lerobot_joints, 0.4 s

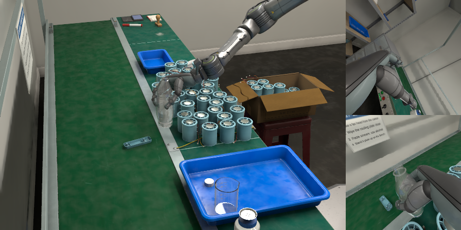R joints -17 51 83 -18 -36 151, 452 -815 114, 79 -10 -61, -9 -100 4, 38, tips 18 24 149, 25 78 149, 5 82 150, -15 91 145, -32 105 130. L joints 9 33 79 130 -35 -2, 685 376 277, 37 -92 9, -93 -37 2, 114, tips 18 13 147, 25 -124 148, 5 -124 149, -15 -125 145, -33 -123 122. Torso joints 852. Camera 1721 24 894, -75 -46 -48, -52 86 -2
{"right_j1.pos": -17.3, "right_j2.pos": 51.2, "right_j3.pos": 83.3, "right_j4.pos": -18.1, "right_j5.pos": -35.8, "right_j6.pos": 151.3, "right_grip.pos": 33, "right_thumb_x.pos": 17.9, "right_thumb_y.pos": 24.1, "right_thumb_z.pos": 148.6, "right_index_x.pos": 24.8, "right_index_y.pos": 77.9, "right_index_z.pos": 149.5, "right_middle_x.pos": 5.0, "right_middle_y.pos": 82.0, "right_middle_z.pos": 149.9, "right_ring_x.pos": -14.6, "right_ring_y.pos": 90.7, "right_ring_z.pos": 144.8, "right_little_x.pos": -32.1, "right_little_y.pos": 105.5, "right_little_z.pos": 130.1, "left_j1.pos": 9.4, "left_j2.pos": 33.0, "left_j3.pos": 78.6, "left_j4.pos": 130.0, "left_j5.pos": -34.5, "left_j6.pos": -2.4, "left_grip.pos": 100, "left_thumb_x.pos": 17.9, "left_thumb_y.pos": 12.6, "left_thumb_z.pos": 147.0, "left_index_x.pos": 25.1, "left_index_y.pos": -124.1, "left_index_z.pos": 148.4, "left_middle_x.pos": 4.7, "left_middle_y.pos": -124.5, "left_middle_z.pos": 149.1, "left_ring_x.pos": -14.9, "left_ring_y.pos": -125.3, "left_ring_z.pos": 144.7, "left_little_x.pos": -33.4, "left_little_y.pos": -123.0, "left_little_z.pos": 122.4, "t1.pos": 852.4}

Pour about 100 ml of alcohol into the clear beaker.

{"right_j1.pos": -17.3, "right_j2.pos": 51.2, "right_j3.pos": 83.3, "right_j4.pos": -18.0, "right_j5.pos": -35.8, "right_j6.pos": 151.3, "right_grip.pos": 18, "right_thumb_x.pos": 19.1, "right_thumb_y.pos": 40.3, "right_thumb_z.pos": 145.0, "right_index_x.pos": 24.8, "right_index_y.pos": 70.2, "right_index_z.pos": 147.6, "right_middle_x.pos": 5.0, "right_middle_y.pos": 76.9, "right_middle_z.pos": 148.0, "right_ring_x.pos": -14.6, "right_ring_y.pos": 88.7, "right_ring_z.pos": 144.8, "right_little_x.pos": -32.3, "right_little_y.pos": 107.0, "right_little_z.pos": 129.9, "left_j1.pos": 9.4, "left_j2.pos": 33.0, "left_j3.pos": 78.7, "left_j4.pos": 130.0, "left_j5.pos": -34.5, "left_j6.pos": -2.4, "left_grip.pos": 100, "left_thumb_x.pos": 17.9, "left_thumb_y.pos": 12.6, "left_thumb_z.pos": 147.0, "left_index_x.pos": 25.1, "left_index_y.pos": -124.1, "left_index_z.pos": 148.4, "left_middle_x.pos": 4.7, "left_middle_y.pos": -124.5, "left_middle_z.pos": 149.1, "left_ring_x.pos": -14.9, "left_ring_y.pos": -125.3, "left_ring_z.pos": 144.7, "left_little_x.pos": -33.4, "left_little_y.pos": -123.0, "left_little_z.pos": 122.4, "t1.pos": 852.4}
